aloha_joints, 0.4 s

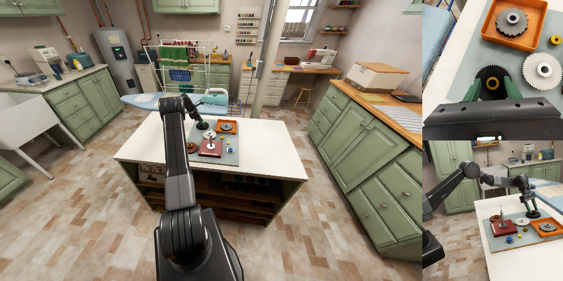R joints 9 73 35 -31 73 -84, 771 -276 52, -5 -49 -87, -100 8 0, 52. Torso joints 481. Camera -88 -30 669, 70 -26 -67, -35 -94 0
[0.151, 1.278, 0.603, -0.543, 1.271, -1.471, 0.47, 0.481]

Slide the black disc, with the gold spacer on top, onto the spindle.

[0.151, 1.289, 0.606, -0.546, 1.258, -1.464, 0.47, 0.481]
